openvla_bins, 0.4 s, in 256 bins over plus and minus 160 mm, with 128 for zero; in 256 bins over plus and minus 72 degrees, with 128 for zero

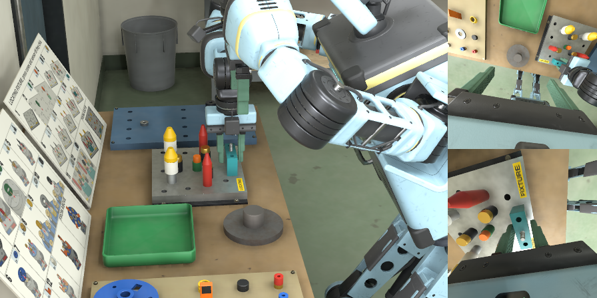R 16 17 1728, 1 88 47, 100 -5 7, 34. L 30 -104 1436, 0 89 46, -9 -46 88, 110. Base. Camera 855, 0 -89 -46

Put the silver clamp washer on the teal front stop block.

128 110 118 128 128 128 78 128 128 128 128 128 128 255 128 128 128
